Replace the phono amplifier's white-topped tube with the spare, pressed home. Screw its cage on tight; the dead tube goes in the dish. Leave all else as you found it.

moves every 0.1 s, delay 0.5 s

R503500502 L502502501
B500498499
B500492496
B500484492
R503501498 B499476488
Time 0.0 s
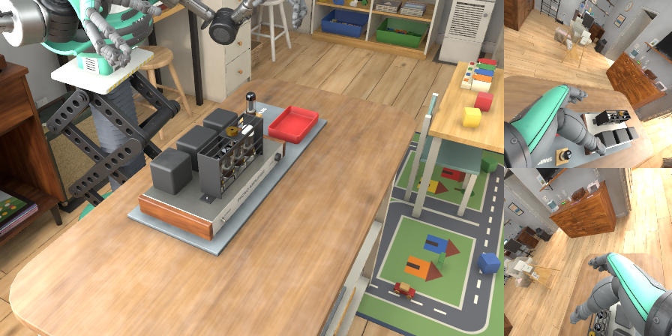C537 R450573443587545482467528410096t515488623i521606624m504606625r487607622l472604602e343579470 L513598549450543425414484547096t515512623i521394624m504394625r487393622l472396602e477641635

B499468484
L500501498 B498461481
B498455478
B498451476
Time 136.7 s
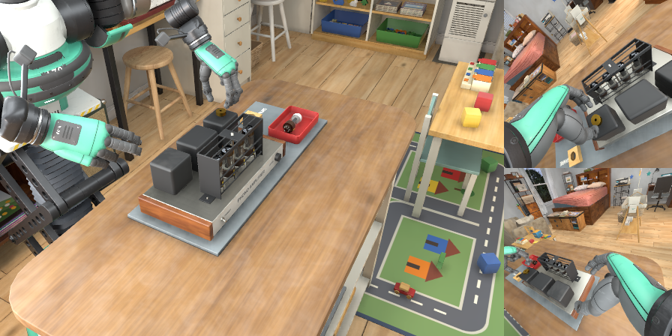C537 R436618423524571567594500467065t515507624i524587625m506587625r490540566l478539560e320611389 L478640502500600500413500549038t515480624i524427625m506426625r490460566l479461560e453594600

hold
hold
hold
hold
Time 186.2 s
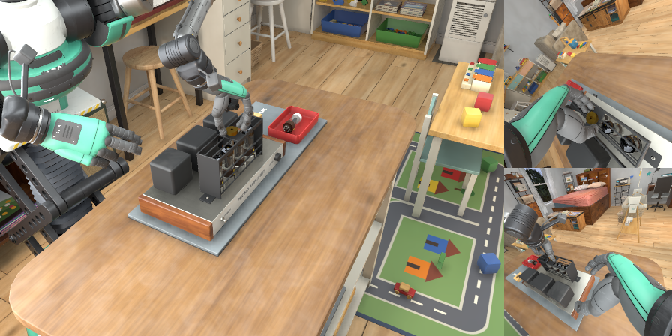C537 R436619423523571567594500467065t515507624i524587625m506587625r490540566l478539560e320611388 L487637468500600500428500430032t515477625i524430626m506430625r490460566l479460559e469570532

L500499500500491500500
hold
hold
L499501501500501500500t500498500i500502500m500501500
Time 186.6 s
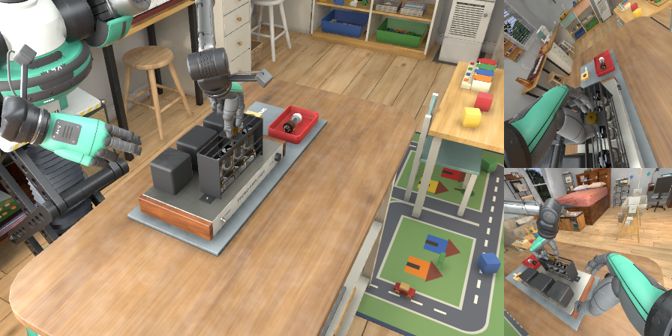C537 R436619423523571567594500467065t515507624i524587625m506587625r490540566l478539560e320610389 L487637468500600500492500400032t515477625i524430626m506430625r490460566l479460559e464569520

L500503501500502500500t500494500i500506500m500505500
L500503500500502500500
L500501500500502500500t500499500i500506500m500505500
Lt500501500i500506500m500505500
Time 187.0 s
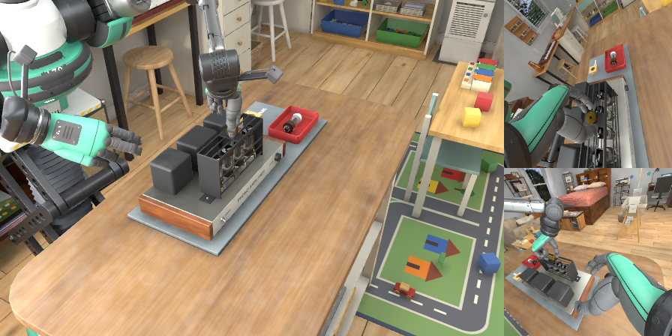C537 R436618423524571567594500467065t515507624i524587625m506587625r490540566l478539560e320610389 L487636468500600500500500400032t515477625i524430626m506430625r490460566l479460559e464570519

L500500501500505500500i500506500m500505500
L500500500500524500500i500507500m500505500e498489508
L500500499500545500500t500493499i500503499m500501500
L500499499500557500500t501485496i499505497m500503498r500500498l500500498e499479525
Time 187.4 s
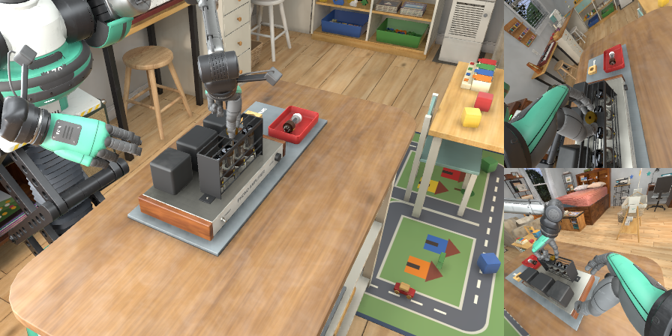C537 R436618422524571567594500467065t515507624i524587625m506587625r490540566l478539560e320610389 L487637467500600500497500400023t515474625i524436626m506435625r490460566l479460559e464570519

L499499499499560500500t502479494i498508496m500506496r500500497
L500499499500560500500t501480494i498511496m499507496l501500497
L500498499500560500500i498512496m499508496r500500497e503490545
L500498500500560500500m500508497r500500497l501500498
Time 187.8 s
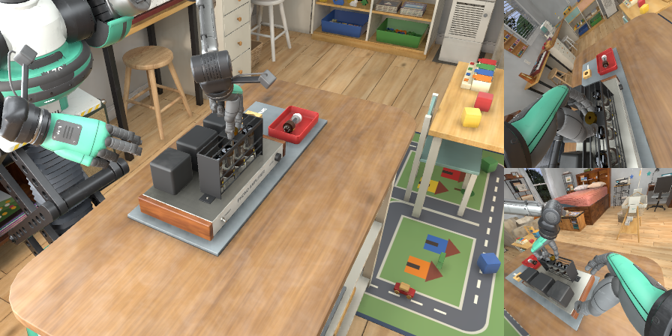C537 R436618423524571567594500467065t515507624i524587625m506587625r490540566l478539560e320610389 L487638468500600500458500409021t515475625i524439626m506439626r490460566l479460559e464566522

L499498500499560500500l500500498e507512558
L499498500499559500500r500500497l500500498
L499499500499558500500
L499498500499549500500r500499497l500499498e501527546
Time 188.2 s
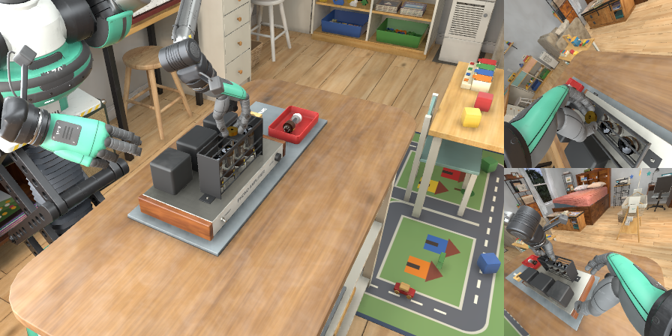C537 R436618423524570567594500467065t515507624i524587625m506587625r490540566l478539560e320611388 L487638467500600501408500461018t515472624i524439626m506439625r490460563l479460556e466561537

L500498500500539500500
L500499501500533500500
L500499501500532501500r499499498l500499498
L500498501499532501500
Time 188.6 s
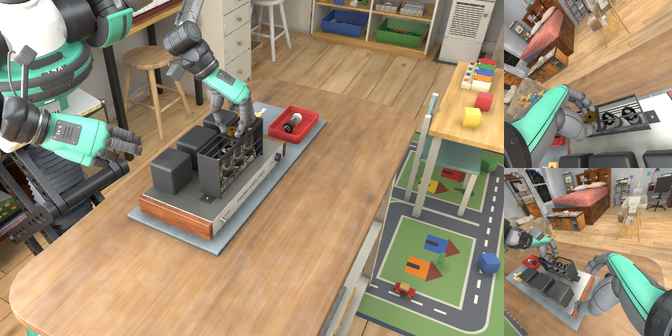C537 R436618423524571567594500467065t515507624i524587625m506587625r490540566l478539560e320611389 L487638467500600500409500541018t515472624i525439626m506438625r490460560l479460554e468567560

L500498501499533501500
L499499501500533500500i497512496r500498499
L499499500500533500500
L499499501500532501500e503508497
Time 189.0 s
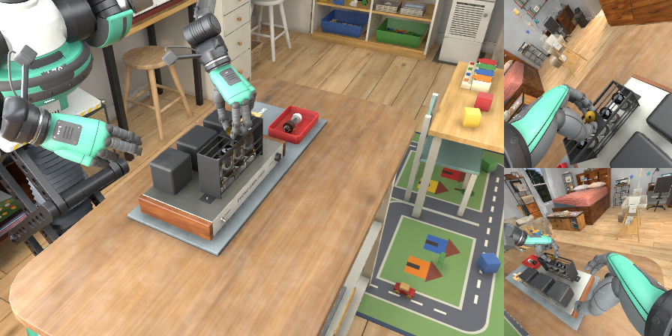C537 R436618422524571567594500467065t515507624i524587625m506587625r490540566l478539560e320610389 L486638467501600501441500581018t515472624i525439626m506439625r490459557l479459552e468574571

L499499501500533501500
L498499501500533500500
L498499501500533500500t496483495
L498499501500533501500
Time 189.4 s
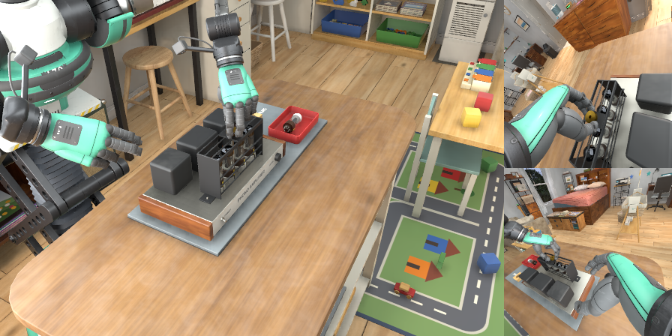C537 R436618423524571567594500467065t515507624i524587625m506587625r490540566l478539560e320610389 L487638467501600500482500598018t518471624i524438626m506439625r490457556l478458551e468579573

L498499501500534501500e507506479
L498499502500534500500
L498499502500533500500
L498499502500533500500e506502470
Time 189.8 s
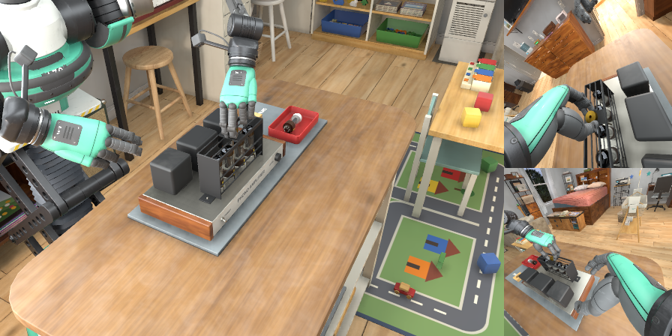C537 R436618422524571567594500467065t515507624i524587625m506587625r490540566l478539560e320611388 L486638467500600500532500595018t518471624i524438626m506439625r490457556l478459551e471583569

L498499502500531500500t496483495
L498499502501521499500
L499499501500491500500
Lt495482494i499510497
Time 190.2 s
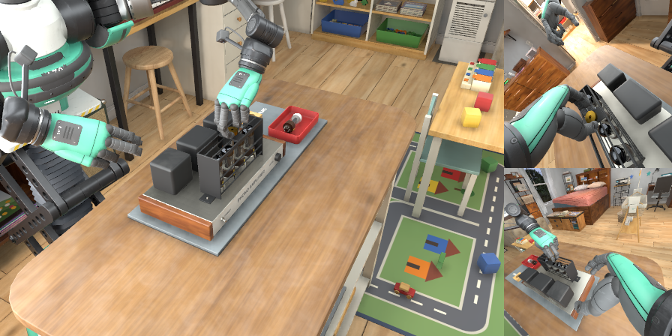C537 R436618422524571567594500467065t515507624i524587625m506587625r490540566l478539560e320611388 L486638467500600500566500575018t517471624i524438626m506439625r490457556l478459551e473586560

hold
hold
hold
L501499499501507499500
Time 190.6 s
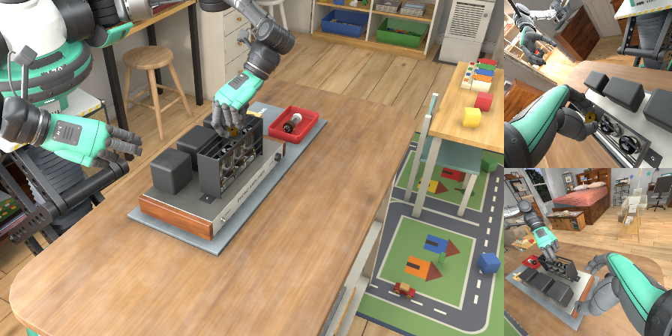C537 R436618422524571567594500467065t515507624i524587625m506587625r490540566l478539560e320610389 L486638467500600500581500559017t517472625i523441625m507439625r490457556l478459551e474586554

L501500498501514499500
L502500498501519499500
L502500498501518500500
L501500498500512500500
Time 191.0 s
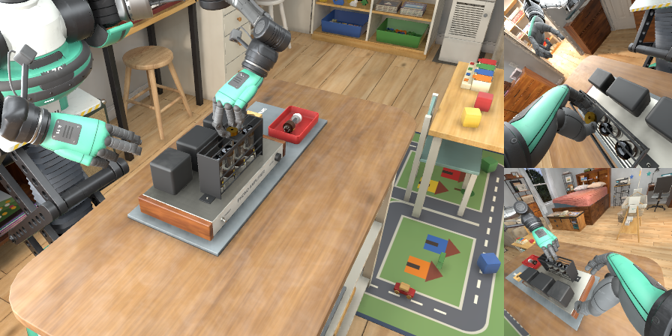C537 R436618423524571567594500467065t515507624i524587625m506587625r490540566l478539560e320610389 L486638467499600499576501565017t515472624i524441625m507438625r490457556l478459551e474586556

hold
hold
L501500499500509499500e500496490
L501500499500516499500t493482494
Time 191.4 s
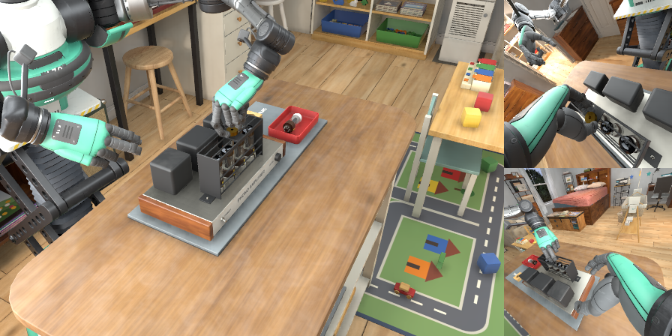C537 R435618423524571567594500467065t515507624i524587625m506587625r490540566l478539560e320610389 L486638467500600500588500548017t518472624i524440626m507439625r490457556l478459551e474587550

L501500499501520500500
L501500499500520500500
L501500499500514500500t490482494
hold
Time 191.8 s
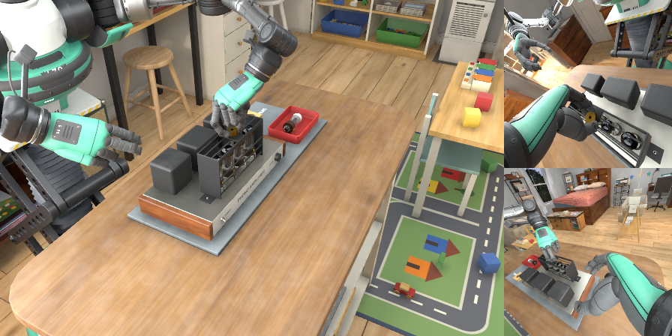C537 R436618423524571567594500467065t515507624i524587625m506587625r490540566l478539560e320611389 L486638467500600500591500541017t518472624i524440626m507439625r490457556l478459551e474587548

hold
L500500500500500500500
hold
hold
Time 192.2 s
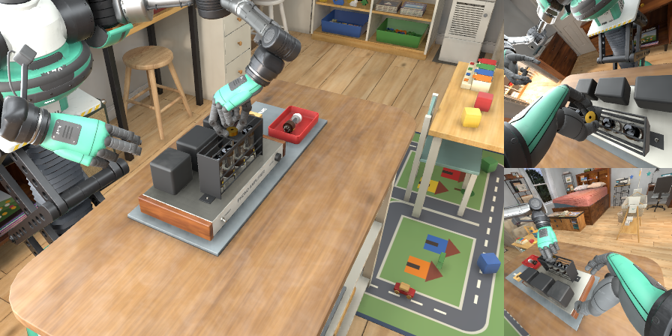C537 R436618423524571567594500467065t515507624i524587625m506587625r490540566l478539560e320611388 L486638467500600500598500518017t520472624i524439626m506440625r490457556l478459551e474587541

hold
L500500500500500500500
hold
hold
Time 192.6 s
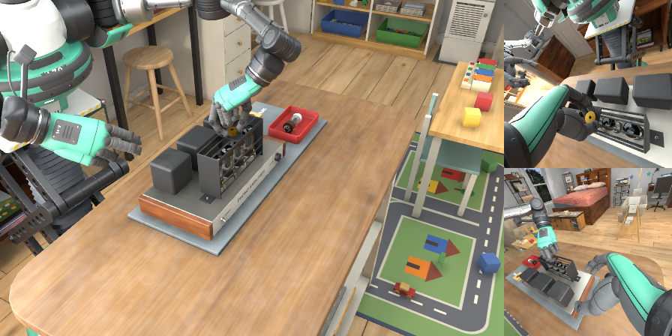C537 R436618423524571567594500467065t515507624i524587625m506587625r490540566l478539560e320611388 L486638467500600500598500519017t519472624i524440626m506439625r490457556l478459551e474587541

hold
Lt493484495i498510497m500506498
L500500499500502499500t495492498i499505499m500503499
L501500498500503499500t500501500i500499500m500501500
L501500498500503499500m500499500
L501498499t499502500i500499500m500498500
L500488500500502500500t499502500i500499500m500498500
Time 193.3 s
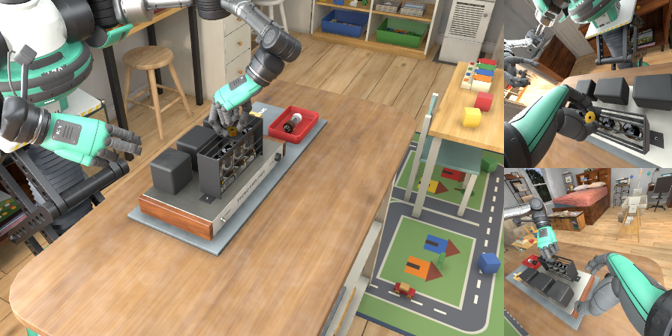C537 R436618423524571567594500467065t515507624i524587625m506587625r490540566l478539560e320611388 L486638467499600500598501519017t519472624i524440626m506439625r490457556l478459551e474587541

L500476501500500500500t499503500i500497500m500497500
L501468504501494501500t498508500i500488499m500491500r500501502l501502502
L502468511502487502500t497512500i499484499m500485500r500502506l500502505
L503476520503476503500t496516500i499482499m500482500r500502504l500501504e499491533
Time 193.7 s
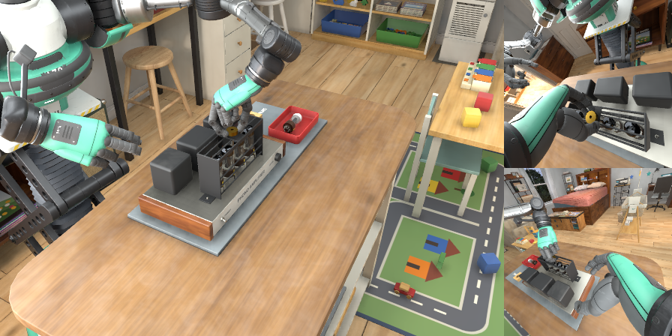C537 R435618423524571567594500467065t515507624i524587625m506587625r490540566l478539560e320611388 L486637467501600500599499517022t520474624i524437626m506438625r490457556l478459551e474587540

L505486529504467504500t497514500i500486500m500484500r500503504l500501503e497492548
L506492533504462505500t498508500r500502504l500500502
L506493534504461505500i500496500
L506492533504461504500l501500502
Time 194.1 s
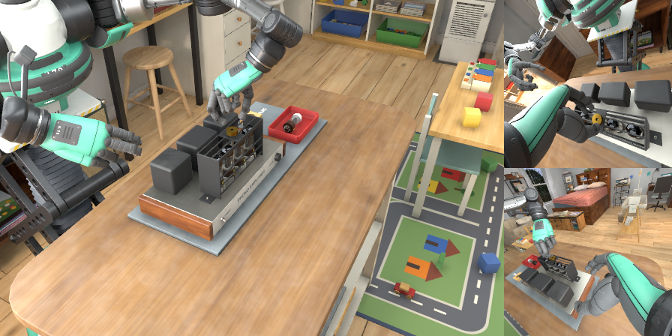C537 R435618422524570567594500467065t515507624i524587625m506587625r490540566l478539560e320611388 L487627468499600501597500524038t518481625i524427626m506429625r490458558l479460553e474584542

L506492533504461505500r500499502
L506492534503461506500l501500502e478505550
L506494536503461508500l500500502e476507547
L506495538501462510500e473512545
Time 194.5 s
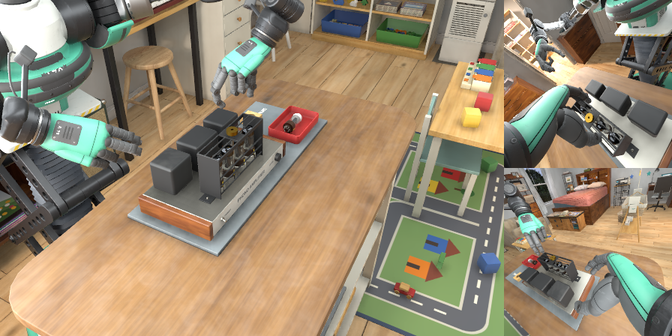C537 R436618423524571567594500467065t515507624i524587625m506587625r490540566l478539560e321611388 L489622481492600505574503567065t515494625i524413626m506413625r490461564l478461557e472582563

L507496540500463513500r500500501e471518543
L508497542497464515500e468521540
L508498543495464516500
L507500544493466518500
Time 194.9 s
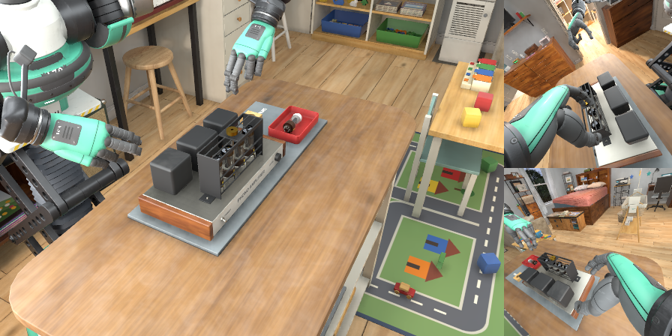C537 R436618423524570567594500467065t515507624i524587625m506587625r490540566l478539560e320611388 L491619494482598502528503596066t515494625i524413626m506413625r490460565l479461559e464585584

L507501545492467519500
L507502544491468519500
L506502542492469518500
L504502534493475515500e468519514
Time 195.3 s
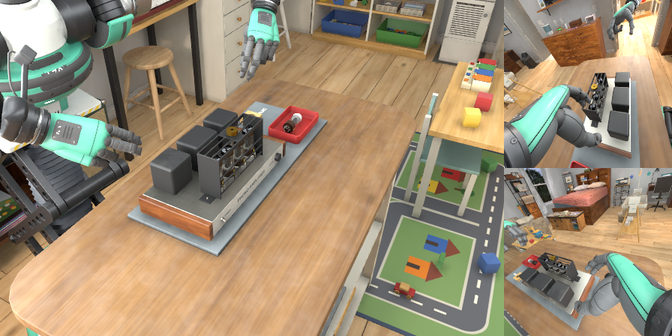C537 R436618423524571567594500467065t515507624i524587625m506587625r490540566l478539560e320611388 L494618510465593485476507597066t515494625i524413626m506413625r490460566l479461559e452593601

L503500525495482511500e477513509
L502500513497491506500
hold
L500500500
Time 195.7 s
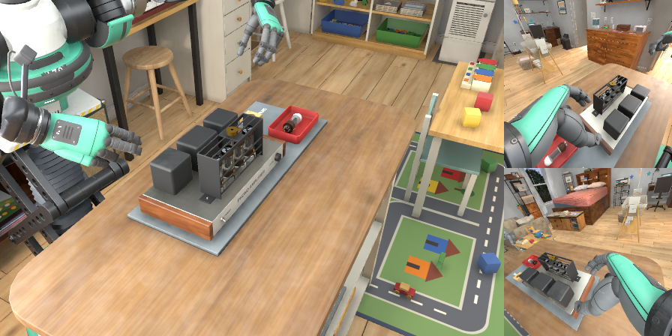C537 R436618423524571567594500467065t515507624i524587625m506587625r490540566l478539560e320611388 L497618526456579457435505576066t515494625i524413626m506413625r490460566l479461560e436602612

L500500500501500500500
hold
hold
hold
